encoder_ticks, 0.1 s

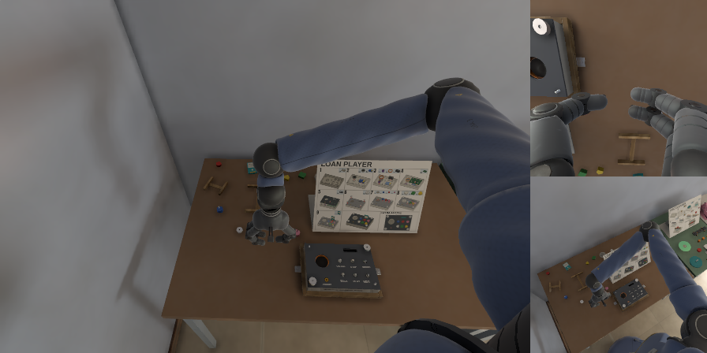R joints 78 37 -108 120 -73 -20 99, 553 -139 120, -1 0 -100, 30 95 -1, 33, tips 0 -28 158, 15 27 160, -15 27 160. Torso joints 909. Base. Camera 135 -24 923, 66 -15 -74, -23 -97 0
2937,2464,824,3409,1214,1820,3174,33,0,-28,158,15,27,160,-15,27,160,909,0,0,2048

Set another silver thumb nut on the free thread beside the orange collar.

2953,2406,817,3324,1239,1851,2903,32,0,-29,158,15,27,159,-15,27,160,908,0,0,2048
